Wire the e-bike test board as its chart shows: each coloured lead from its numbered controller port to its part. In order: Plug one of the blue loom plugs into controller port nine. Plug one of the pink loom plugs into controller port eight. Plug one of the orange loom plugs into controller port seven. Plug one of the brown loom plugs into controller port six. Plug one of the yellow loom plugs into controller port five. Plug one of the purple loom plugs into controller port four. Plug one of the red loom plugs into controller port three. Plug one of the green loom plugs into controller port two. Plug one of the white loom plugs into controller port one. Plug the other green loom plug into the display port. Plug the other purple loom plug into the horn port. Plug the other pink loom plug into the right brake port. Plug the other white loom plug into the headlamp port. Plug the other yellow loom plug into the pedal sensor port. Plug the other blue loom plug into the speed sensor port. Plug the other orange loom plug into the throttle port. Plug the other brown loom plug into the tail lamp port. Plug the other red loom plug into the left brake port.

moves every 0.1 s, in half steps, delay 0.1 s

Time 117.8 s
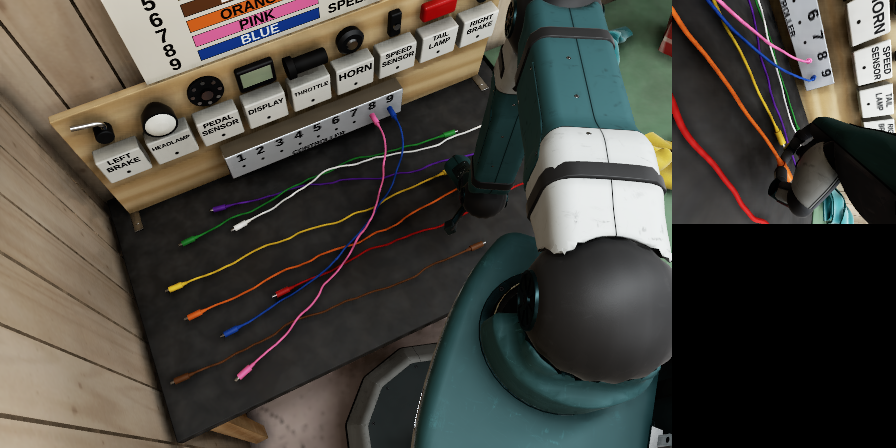C564 R565742390542588520457500590001t518535606i520557608m506544563e560606362

R475464508491482489500
R465454511489474485500t501509495i501491495m500501499
R459454513487470485500i500492495
R457458515485468485500
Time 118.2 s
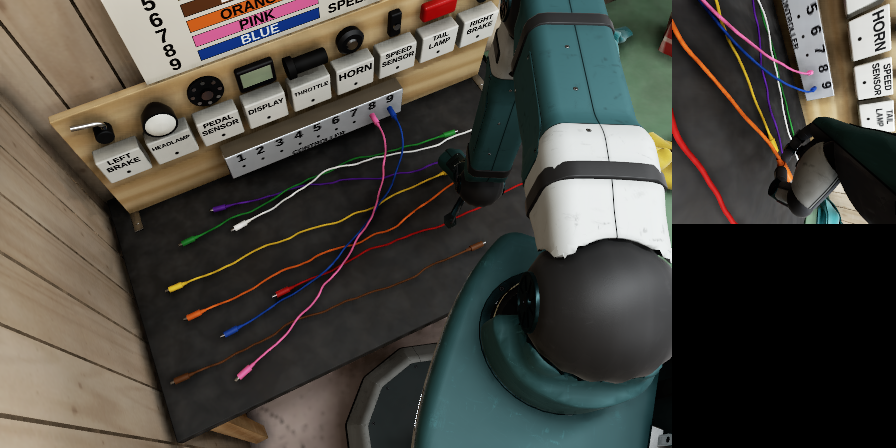C564 R561736392545587521447507585001t518535606i520557608m506545563e556598363

R455462514485468485500i501491495
R455468512487468485500i502492496
R457472513487468485500t500508496
R457478513487468485500
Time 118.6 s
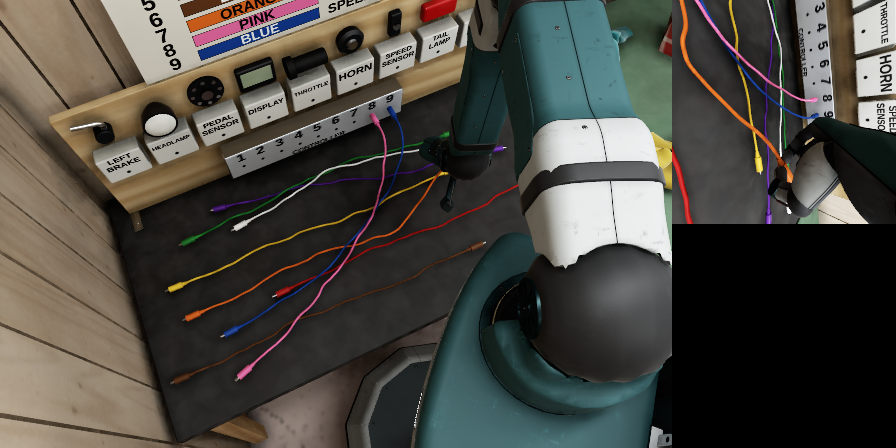C564 R554728395550584523433520571001t518535606i519557608m506545563e548588362

R455480514489466485500i501492495
R455484514489466485500
R455486512487466485500
R455490512487468485500
